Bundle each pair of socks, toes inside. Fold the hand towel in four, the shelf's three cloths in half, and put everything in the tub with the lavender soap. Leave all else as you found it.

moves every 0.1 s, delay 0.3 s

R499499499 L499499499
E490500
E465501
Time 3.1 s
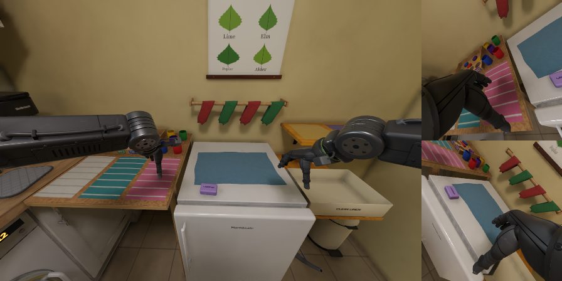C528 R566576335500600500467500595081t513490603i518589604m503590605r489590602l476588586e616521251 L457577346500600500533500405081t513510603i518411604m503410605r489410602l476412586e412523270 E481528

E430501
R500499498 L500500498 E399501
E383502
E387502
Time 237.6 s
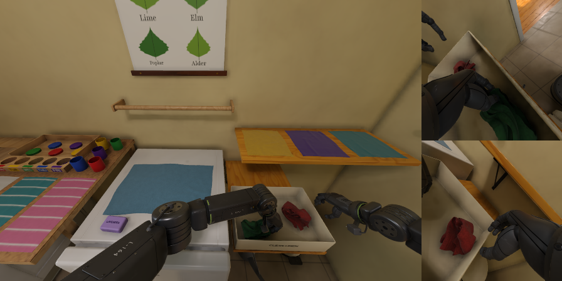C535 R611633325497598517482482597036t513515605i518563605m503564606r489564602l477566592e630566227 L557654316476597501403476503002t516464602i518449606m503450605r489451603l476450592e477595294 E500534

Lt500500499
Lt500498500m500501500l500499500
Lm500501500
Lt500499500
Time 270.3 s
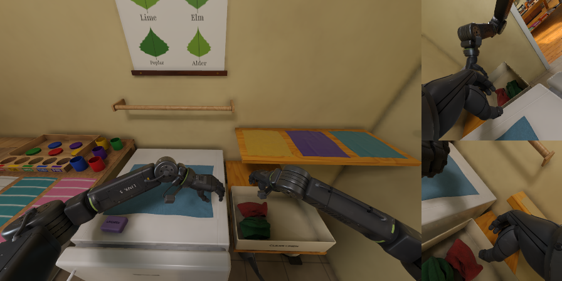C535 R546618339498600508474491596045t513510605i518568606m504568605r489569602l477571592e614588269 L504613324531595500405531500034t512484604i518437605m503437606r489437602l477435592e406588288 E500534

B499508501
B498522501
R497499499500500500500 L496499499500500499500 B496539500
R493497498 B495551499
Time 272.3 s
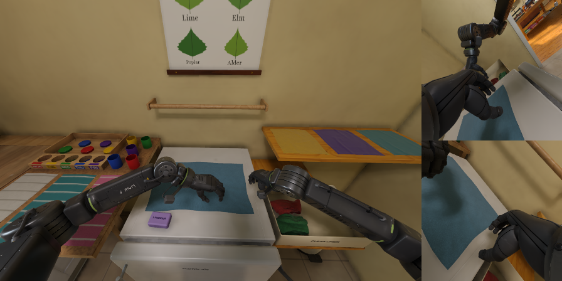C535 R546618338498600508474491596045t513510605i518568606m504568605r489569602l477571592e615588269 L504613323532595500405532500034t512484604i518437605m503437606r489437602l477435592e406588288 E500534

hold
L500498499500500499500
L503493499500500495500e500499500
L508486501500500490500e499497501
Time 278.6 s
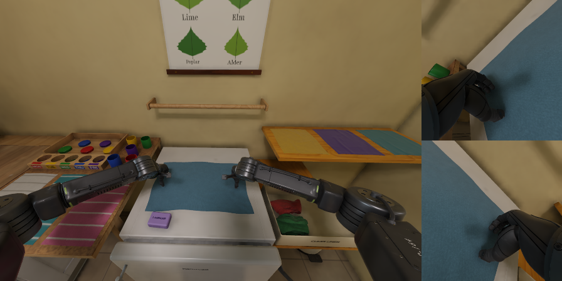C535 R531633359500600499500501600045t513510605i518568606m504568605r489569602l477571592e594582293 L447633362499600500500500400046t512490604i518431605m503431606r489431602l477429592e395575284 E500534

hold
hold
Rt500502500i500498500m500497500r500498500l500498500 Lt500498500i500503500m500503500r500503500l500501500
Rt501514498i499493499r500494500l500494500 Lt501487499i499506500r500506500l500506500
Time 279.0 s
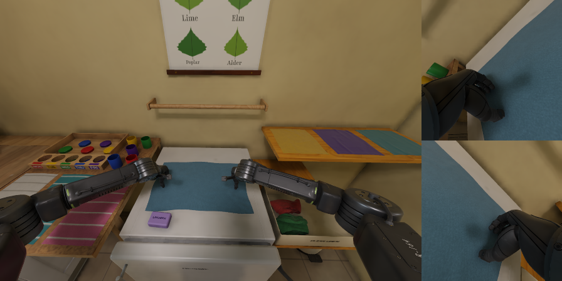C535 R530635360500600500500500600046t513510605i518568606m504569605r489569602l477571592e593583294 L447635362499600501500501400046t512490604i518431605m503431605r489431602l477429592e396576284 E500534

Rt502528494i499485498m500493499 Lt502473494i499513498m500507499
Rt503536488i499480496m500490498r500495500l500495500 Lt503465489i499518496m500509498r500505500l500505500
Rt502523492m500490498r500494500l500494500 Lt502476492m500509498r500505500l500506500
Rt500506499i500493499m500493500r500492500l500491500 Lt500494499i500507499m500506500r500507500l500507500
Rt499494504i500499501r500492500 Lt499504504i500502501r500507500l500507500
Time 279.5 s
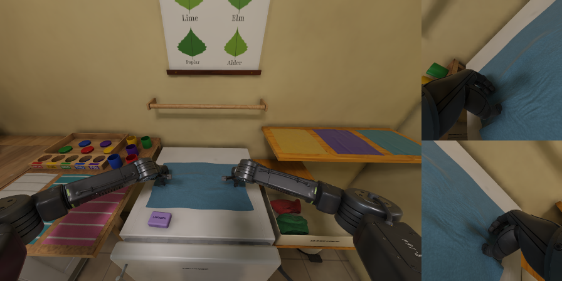C535 R530635360500600500500500600021t514528602i517559604m504564604r489564602l477565592e593583294 L447635362500600501500501400023t513473602i517439605m503436604r489436602l477434592e396576284 E500534

Rt499490505i500502501m500500501r500497500l500497500 Lt499510505i500499502m500500502r500503500l500503500
Rt499483505i501507501m500504501r500503500l500503500 Lt499516505i501495502m500497502r500498500l500498500
Rt499481505i501510502m500506502r500506500l500506500 Lt499518504i501492502m500496502r500495500l500495500
Rt499485503i501510502m500506502 Lt499515502i501491501m500495501
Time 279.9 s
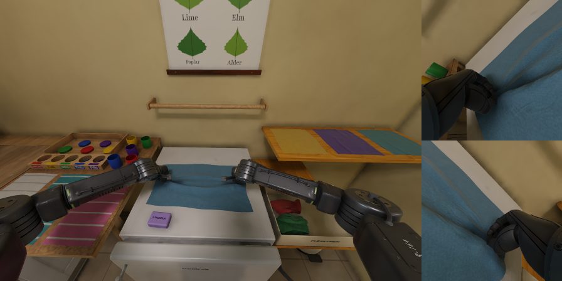C535 R530635360500600500500500600001t514539599i517550603m504555603r489555602l476557592e593583294 L447635362499600501500501400004t514462600i517448603m503444603r489444602l477442592e396577284 E500534

Rt499488502i500509502m500506502 Lt499513502i500491501
Rt499489501i500508501 Lt499511502m500496501
Rt499489501i500508501m499505501 Lt499512502i500494501
Rt499490501i500508501m499505501 Lt500512502i500495501m500497501
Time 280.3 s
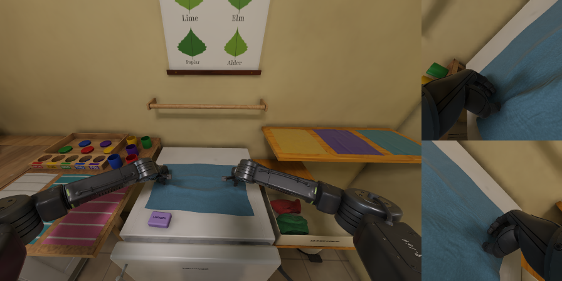C535 R530635360500600500500500600020t513525604i518557604m504558604r489560602l476562592e593583294 L447635362500600501500501400022t513476603i518442605m503441605r489439602l477438592e396577285 E500534

Lt500512501
Rt500498501i500502501m500500501r500498500l501498500 Lt500505501i500501500m500501500r500502500l500502500
Rt501507499i500498500m500499500r500495500l501495500 Lt501495499i500504499r500505500l500505500
Rt502524493i500489498m500494499 Lt502480494i500511497m500506498
Rt504537484i500480494m501490497r500496500 Lt504467486i499518495m500509497
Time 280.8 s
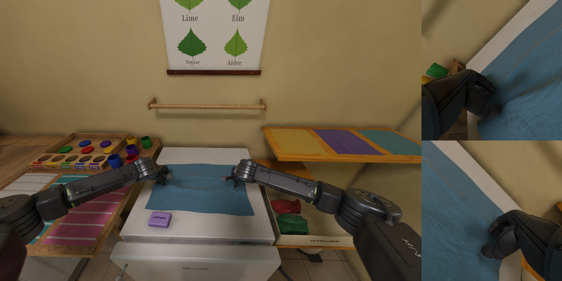C535 R530635360500600500500500600030t512518604i517561605m503561605r489561602l476562592e593583294 L447635362500600501500501400030t512481604i518437606m503438605r489439602l477438592e396576285 E500534

Rt504534482i500480493m501489496r500497500l500497500 Lt504466483i499518494m500510497
Rt503519490i499486495m500491498r500496500l500496500 Lt503477487i500514495m500508498r500502500l500502500
Rt499478508i500508503m499504503r500501500l500501500 Lt502490495i500510497m500505499r500504500l500504500
Ri499510504 Lt498522509i501493504m500494504r500499500l500499500
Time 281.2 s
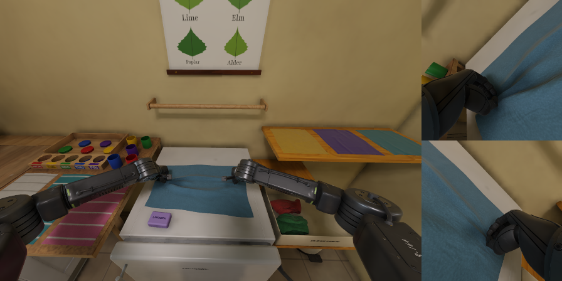C535 R530635360500600500500500600000t514543597i518549603m504553603r489556602l477558592e593583294 L447635362499600500500500400000t515458597i517451602m503446603r489444602l477442592e396576284 E500534

Rt499482507i500508503m500504503r501500500l500500499 Lt498520508i500494503m500495503r500501500l500501500
Ri500507503r500499500 Li500496502m500496503
R501503500t500502501i501501502m500498501r500497500l500497500 Lt500505502i500498501m500501501r500503500l500504500
Rt500508498i500497499m500498499r500494500l500494500 Lt501496499i500500501m500500501r500505500l500505500
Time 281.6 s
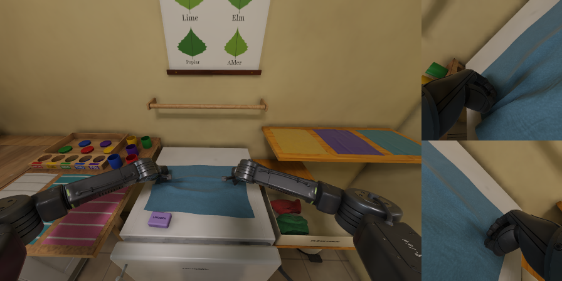C535 R530635360500600500500500600012t513528603i517552605m503554604r489555602l477558592e593583294 L447635362500600501500501400000t514462600i517450604m503448604r489446602l477444592e396577284 E500534

Rt502523491i500488495m500494497r500493500l500493500 Lt502481494i500507498m500503499
Rt504531484i499483492m501491496r500494500l500494500 L500503499t504469484i499514494m500507497
Rt503521490i500488496m500493498 Lt504472484i499515493r500502500l500502499
Rt502514493m500497499 Lt499514505i500496502m500498502r500498500l500498500
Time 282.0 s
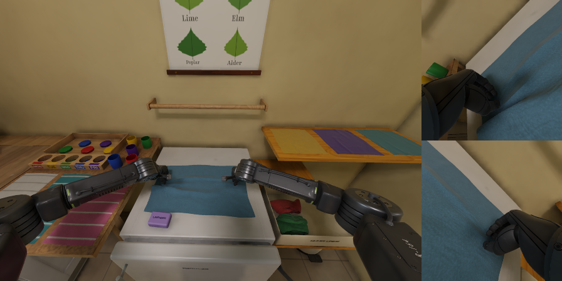C535 R530635360500600500500500600009t513530604i517551605m503552605r489551602l477552592e593583294 L447635362500600501500501400008t513469603i517450605m503448605r489449602l476448592e396577285 E500534

Rt502511495i500491497m500499500l500499500 Li501496502
Rt501512494i499491497m500498500r500498500l500498500 Lt500513506m500499502r501500500l501500500
Rt502514493i499490496 Lt501502501i501497501m500499501r500505500l500504500
Rt502513494 Lt502490497i500503499m500501500l500505500
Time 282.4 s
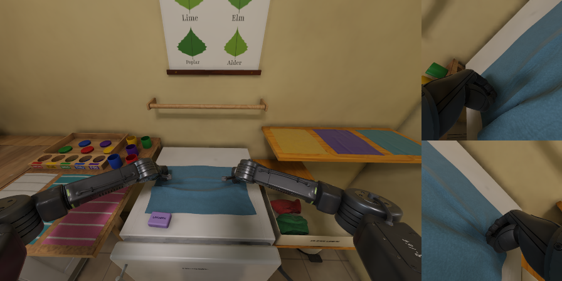C535 R530635360500600500500500600000t514540601i518547604m503546603r489546602l477548592e593583294 L447635362500600501500501400000t512460601i517452604m503451604r489450602l477449592e396577284 E500534

Rt501511495i499491497r500499500l500499500 Lt503481492i500508497m500504498l500504500
Rt502514493i499489496m500498499r500499500l500499500 Lt503477488i499512495m500506497
Rt504525484i498483492m501494497 Lt505473481i499516492m500508496
Rt505528481i499481491m501493497r500499500l500499500 Lt505474482i499517492
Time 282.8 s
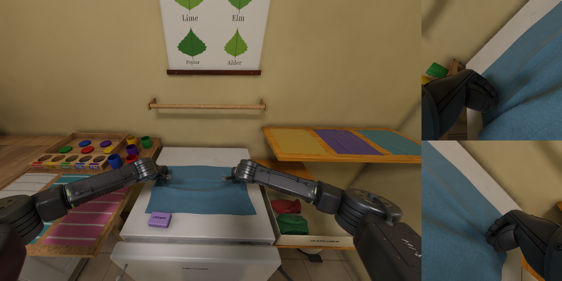C535 R530635360500600500500500600000t514540601i518547604m503545603r489545602l477546592e593583294 L447635362500600501500501400000t513461602i517453604m504453604r489454602l477452592e396577284 E500534

Lt500508505i500500502m500501502r500506500l500505500
Rm500493497r500499500l500499500
Ri498481490m500492496r500499500l500499500 Lt501512508i499498503m501501503r500506500l500506500
Rt505524483l500499500 Lt501508505i499502501m501503501
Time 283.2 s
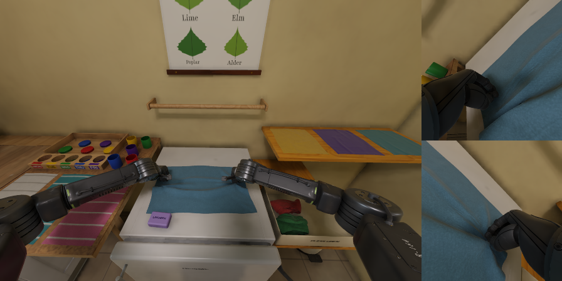C535 R530635360500600500500500600000t514543600i519545604m504545603r489544602l477545592e593583294 L447635362500600501500501400000t512449596i519457602m503456602r489455602l477453592e396577284 E500534

Rr500499500l500499500 Lt501506504i499503501m500504501
Rt506521485i498482491r500499500 Li499504499m500504500
Rt506519486i498484492l500499500 Li499505498
Lt503489495i498513495m501506497
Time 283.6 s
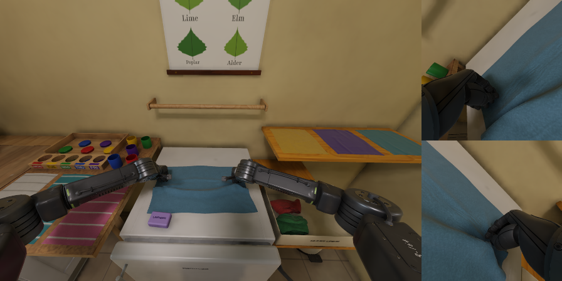C535 R530635360500600500500500600000t512548598i518543603m503542602r489543602l477544592e593583294 L447635362500600501500501400000t512454602i518457605m503459605r489461603l477460592e396576285 E500534

R500500499i498484491m501493497r500499500 L500500499500500500500t505473484i497520490m502509495
Lt508465475i496526486m502512493
hold
Lt508471478i496523487
L500499499t508475481
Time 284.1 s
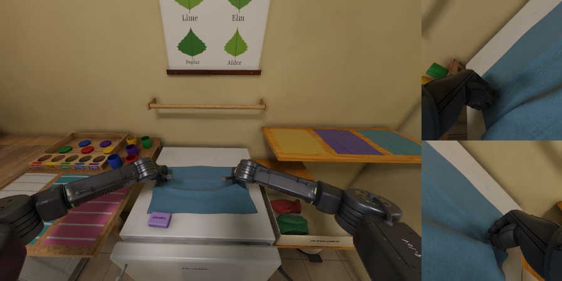C535 R530635360500600500500500600000t512549597i518542603m503543603r489542603l477543592e593583294 L447635362499600501500501400000t511454602i518458606m503461605r489461603l477460592e396576284 E500534

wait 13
R500496500 L500495500
R500492500 L500491500t502515506i499497501m499491503r500496500l500498500
R500486501 L501486501t501518505i500496501l500496500
R501483502 L501483501t501517505
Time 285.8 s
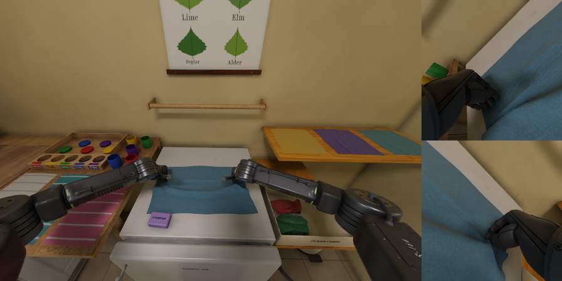C535 R530635359500600499500501600000t512549597i518541603m504543603r489541603l477543592e593583293 L447635362500600501500501400000t511446599i518461604m504467602r489461603l477460592e396576284 E500534

R501479504 L500480503t501511504i500502499m499493503
R501477505 L500477504t500509504i501501499m498493503
R501473507 L499473507t500511505i501499499m498492503
R501472508t505517489i498486493m500494497r500501500l500501500e500481506 L499471507t499512505m498492503
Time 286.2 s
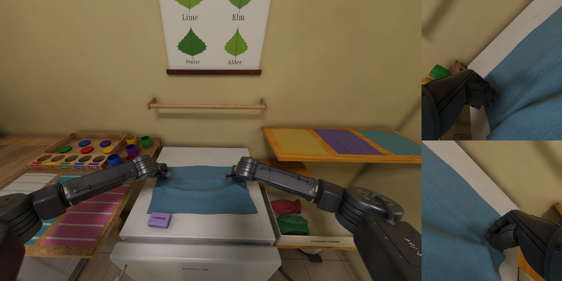C535 R530632360500600499500501600000t512549597i518542603m504543603r489541603l477543592e594582294 L447631362500600501500501400000t511450599i518459605m504466601r489458602l477457592e395575284 E500534

R501478506t503510493i499490496m500496498 L500478505
Rt501503498i500494499m500498500 Lt499510505
Rt500495501i499498501m500500501 L500496500i501498501
R501498499t499486505i498506503m500502501 Lt498510504
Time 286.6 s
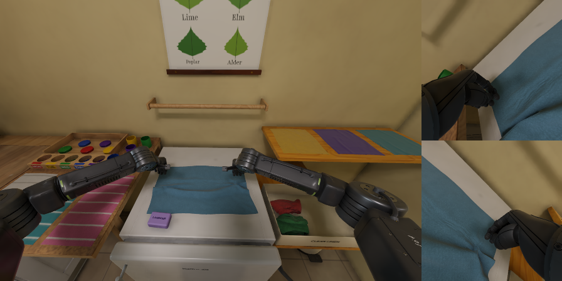C535 R531624362500600499500501600000t512549597i518542603m504543603r489541602l477543592e593578295 L447623365500600501500501400000t512451600i519461603m503464601r489457603l477456592e395572285 E500534

R501499499t499488505i499504502m500502501 Lt498513504i502497501m499494503
Rt499490504i500502501
Li501497501
Rt499490503 Lt497509503i501500501m499495502
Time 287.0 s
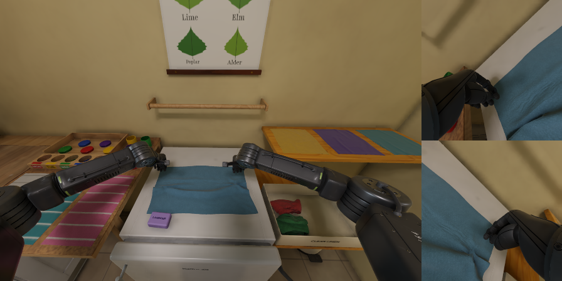C535 R531621363500600499500501600000t512548597i519541605m503542604r489542603l476544592e594575296 L447620365500600501500501400000t512451601i520460603m503463601r489457603l477456592e395571285 E500534

Rt498489504i501504501m500504502r500502500l500502500 L501499498t497511503i501499501m499493502r500499500l500498500
Rt498485504i502507502m500506502r500505500l500505500 Lt497514503i501495501m499492502r500498500
R501500498501500500500t497480505i501511503m500510502r500510500l500507500 L502500497t496522504i501489501m499486503r500491500l500493500
Rt497482504i501509502m500508502r500506500 L502500496t496517504i501492501m499491503r500497500l500497500
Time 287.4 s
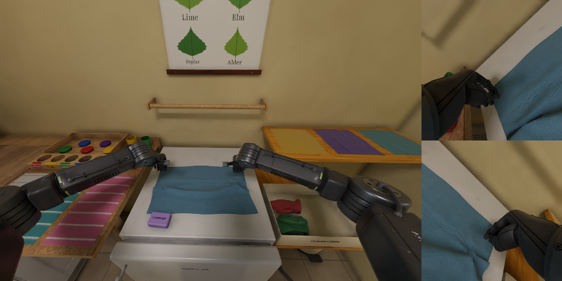C535 R531621363500600499500501600000t512546597i519542605m503542604r489542603l476544592e594575296 L447620365500600501500501400000t512452601i521459604m503463601r489457603l477456592e395571285 E500534

R501500497t497482503i500511502m500509501r500508500l500506500 L502500496501500500500t496521505i502490502m499487504r501493500l499493500
Rt500495501i500503500m500503500r500503500 L502500496t498511502i500495501m500495502r501497500l500497500
R501500497t501493501i500508500m500507500r500507500l500508500 L502500496t501510500i499492500m501491501r500492500l500492500
R501500497501500500500t501499501i499501499m500502500r500501500l500503500 L502500496t502502500i498498500m501498501r500498500l501497500
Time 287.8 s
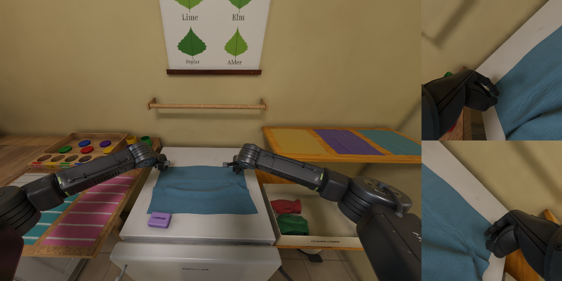C535 R531621363500600500500500600010t510528602i520550608m503550606r489551602l476551592e594575296 L447620365500600501500501400005t509469604i522451605m502452603r489452603l476450592e395571285 E500534

R501500497t501494501i499506498m500506500r500506500l500507500 L502500496t502506499i498495500m500494500r500494500l501493500
R501500497t501500501i499503498m500500499r500500499l501500500 L502500496t501502500i499498500m500498500r500498500l500497500
R501500497t501495501i499510499m500505500r500506500l500505500 L502500496t501508500i499493500m500492500r500492500l500492500
R501500497t501499501i499504499m500501500r500501500l500501500 L501501495t501502500i499498500m500498500r500497500l500498500
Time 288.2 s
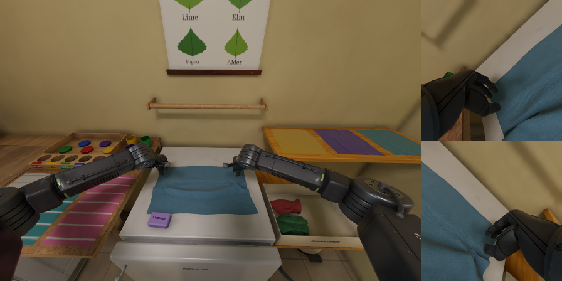C535 R531621362500600501500499600018t510523603i519552608m503555606r489555602l476557592e594575295 L448620364500600502500502400018t510476605i521445605m503446605r490446603l477444592e395571285 E500534

R500501497t501494500i499507499m500507500r500507500l500507500 L501501495t501507500i499493500m500493500r500493500l500493500
R500501496501500500500t501499501i499501499m500502500r500502500l500502500 L501501495501500500500t501502500i499498500m500499500r500498500l500498500
R500501496t501494501i500506500m500507500r500507500l500507500 L501501496t501507500i499493500m500493501r500493500l500493499
R501501496t501498501i500502500m500502500r500502500l500502500 L501501496t501502500i499499500m500498501r500498500l500498499
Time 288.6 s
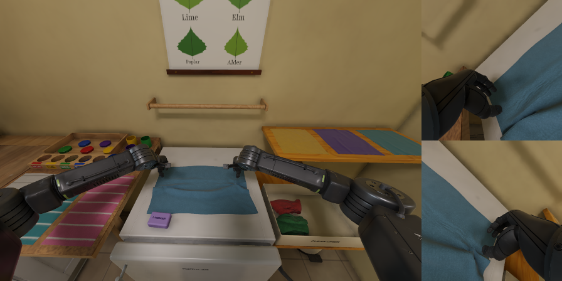C535 R531621362500600501500499600027t511519604i518560606m503559605r489559602l477561592e595576295 L448621363500600502500502400028t512481605i519441605m503440605r490440603l477438592e395571284 E500534

R501501496t501493500i500507500m500507500r500507500l501506500 L501501495t500507500i499494500m500493500r500493499l500494500
R501501496t500499500i500501500m500501500r500501500l500501500 L501501495t500502500i499499500m500499500r500498500l500499500
R500501496t500494500i500506500m500506500r500505500l500505500 L501502495t500507500i500493500m501494500r500493500l500494500
R500502496501500501500t500498500i500501500m500501500r500501500l500501500 L501502495t500501500i500498500m501499500r500499500l500498500
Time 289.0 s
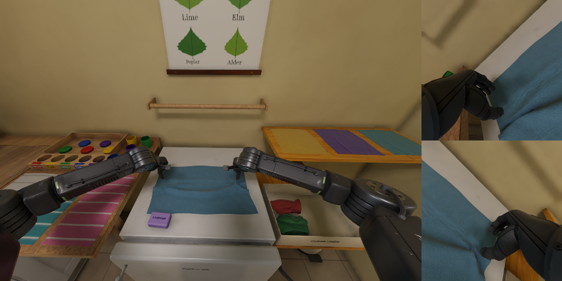C535 R531622361500600502500498600037t512515605i518564606m503564605r489565602l477566592e595576295 L448622362500600502500502400038t513486605i518435605m503435605r490435603l477433591e394572284 E500534

R500502496t500493500i500507500m500507500r500507500l500507499 L501502495t500506500i500493500m500493500r500494500l501496500
R501502495t500498500i500502500m500502500r500502500l500502500 L501502495t500502500i500498500m500498500r500499500l500499500
R501502495t500493500i500507500m500507500r500507500l500506499 L501502495501500500500t500507500i500493500m500493500r500493500l500494499
R501502495t500497500i500503500m500503500r500503500l501500500 L501503495t500503500i500498500m500498500r500498500l500499500
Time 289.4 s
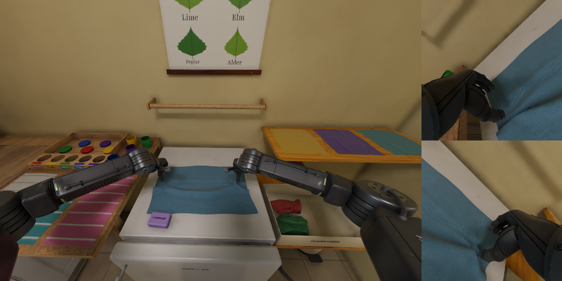C535 R531623360500600502500498600046t513510605i518569606m503569605r489569602l477571592e596576294 L448622360500600502500502400048t512491605i518430605m504431605r489430602l477428592e394572283 E500534

R500502496t500492500i500508500m500508500r500508500l500505498 L501503495t500507500i500493500m500493500r500493500l500495498
R500502496501500500500t500496500i500503500m500503500r500503500l500503499 L501503495t500503500i500497500m500497500r500497500l500497499
R500503496t500492500i500508500m500508500r500508500l499508497 L501503495t500508500i500492500m500492500r500492500l500493497
R500503495t500496500i500504500m500504500r500504500l500504498 L501503495t500503500i500497500m500497500r500497500l500496499
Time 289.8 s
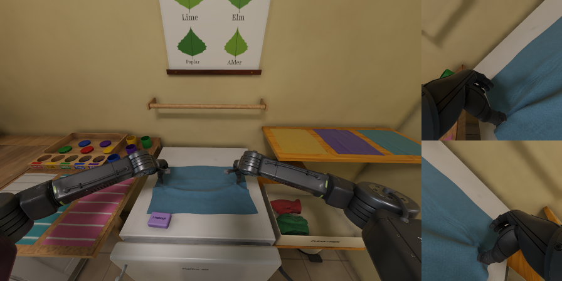C535 R532624359499600503500497600058t512505605i518575606m503575605r489575602l477575592e597577293 L449623359500600503500503400058t512496605i518425605m503425605r489425602l477424591e393573282 E500534

R501504495t500492499i500508499m500509500r500508500l500507497 L500503495t500508499i500493500m500492500r500492500l500494497
R501505495t500492498i500507498m500508500r500507500l500506497 L500505495t501508499i500493499m500492500r500492500l500494497
R500509495r500507500 L500509495l500494497
R500512495 L500513494t500504499r500496499e500503499
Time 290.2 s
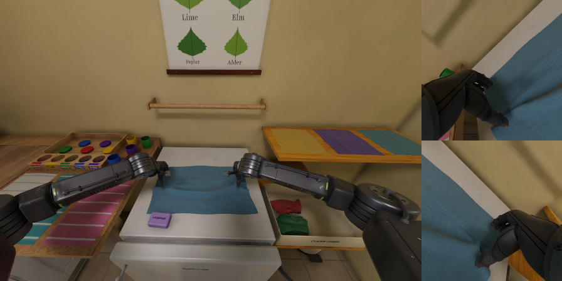C535 R531625358499600503500497600073t512497605i518582606m503582606r489582603l477582589e597578293 L449625358500600503500503400072t512503605i518418606m503419605r489418603l477419589e393573282 E500534

R500516495 L500516494e500504499
R500517494 L500517494e501505499
R500513495 L500512496
hold
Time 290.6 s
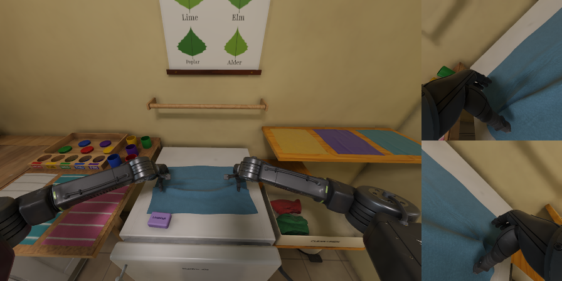C535 R531628356500600503500497600081t512490603i518587605m503589606r489590603l476588586e597579292 L449628356500600503500503400081t513510603i518411604m503411606r489410602l477412586e392574281 E500534

hold
L500500499
hold
hold
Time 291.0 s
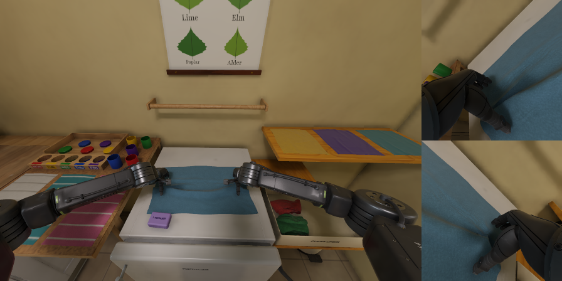C535 R531632355499600503500497600081t512489603i518587605m503589606r489590603l476588586e597581291 L449632355500600503500503400081t513511603i518411604m503411606r489410602l477412586e392576281 E500534

hold
hold
R501499499
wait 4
R500502499 L501502499
R500505499 L501505499
R500507499 L501507498
R500508499501500499500 L500507498
R500508499 L500507499
